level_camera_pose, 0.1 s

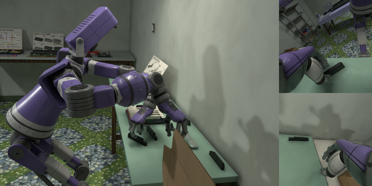R 158 442 827, 0 100 -1, 82 0 -57, 27, tips 15 26 125, 24 68 126, 6 68 125, -10 40 66. L 16 554 1033, 0 100 0, 68 0 73, 26, tips 15 -27 124, 23 -67 125, 7 -67 125, -10 -40 66. Base. Camera 1415, 1 32 95, 100 -5 0
R539610457500600499582500443027t500500500i500500500m500500500r500500500 L504638508500600500568500573026t500500500i500500500m500500500r500500500 B500500500

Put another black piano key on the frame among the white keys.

Rt500501500i500500499r500500499 L504640508500600500568500573026r500500499
